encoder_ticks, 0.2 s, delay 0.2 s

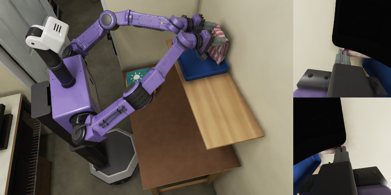R joints 121 0 56 50 -102 -53 2, 801 -49 533, 96 -9 -25, 25 -3 97, 3. L joints 124 8 51 54 -100 -32 -14, 814 68 532, 96 -13 -25, -25 3 -97, 2. Torso joints 842. Base. Camera 287 -640 1223, 9 52 -85, 95 -31 -8
3429,2053,2684,2614,887,1445,2068,3,3453,2134,2629,2661,913,1686,1893,2,842,0,0,2048

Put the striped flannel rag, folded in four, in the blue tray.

3467,2091,2674,2730,897,1410,2130,0,3495,2172,2612,2772,900,1659,1954,0,842,0,0,2048
